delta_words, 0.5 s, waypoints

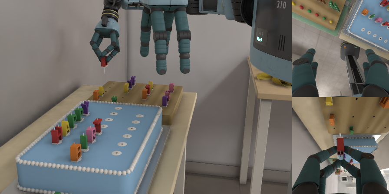R -144 260 1229, -13 81 -57, 98 0 -21, 8, tips 18 -11 130, 19 12 131, -19 6 128, -19 -4 128. L 30 129 610, 0 100 0, -20 0 98, 112, tips 19 66 131, 19 -66 131, -19 -66 131, -19 66 131. Base. Camera 1314, 0 31 95, 100 -1 0

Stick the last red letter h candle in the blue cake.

R right 22 near 212 tipnear 1 close 8t500519490i500468480m500477485r500524484 L right 0 tipaway 0 B500500500
